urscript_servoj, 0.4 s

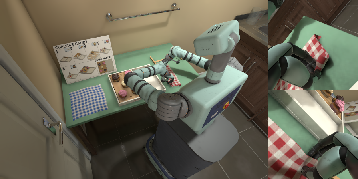R joints 36 41 -25 93 97 -84 -16, 502 -180 811, 1 1 -100, 34 94 1, 21, tips 13 23 103, 18 56 104, 3 58 105. L joints 82 20 -88 89 107 -46 -21, 356 -132 810, 0 -2 -100, 33 94 -2, 0, tips 15 -37 100, 17 -49 103, 3 -50 103. Torso joints 229. Base. Camera -117 566 1717, 50 -37 -78, -58 -81 2
servoj([0.6324, 0.7201, -0.4282, 1.6309, 1.6931, -1.4738, -0.2754]) # right
rq_move(188) # right
set_thumb([0.013, 0.023, 0.103]) # right
set_index([0.018, 0.056, 0.104]) # right
set_middle([0.003, 0.058, 0.105]) # right
servoj([1.4342, 0.3407, -1.5341, 1.5509, 1.8692, -0.8007, -0.3660]) # left
rq_move(255) # left
set_thumb([0.015, -0.037, 0.100]) # left
set_index([0.017, -0.049, 0.103]) # left
set_middle([0.003, -0.050, 0.103]) # left
set_torso([0.229])
set_base([0.000, 0.000, 0.0000])

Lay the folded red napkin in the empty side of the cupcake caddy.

servoj([0.6166, 0.7231, -0.4148, 1.6167, 1.7154, -1.4668, -0.3129]) # right
rq_move(193) # right
set_thumb([0.013, 0.018, 0.105]) # right
set_index([0.018, 0.050, 0.105]) # right
set_middle([0.003, 0.050, 0.105]) # right
servoj([1.4345, 0.3253, -1.5334, 1.5366, 1.8696, -0.8007, -0.3636]) # left
set_thumb([0.014, -0.045, 0.097]) # left
set_index([0.017, -0.040, 0.101]) # left
set_middle([0.004, -0.046, 0.103]) # left
set_base([0.000, 0.000, -0.0001])
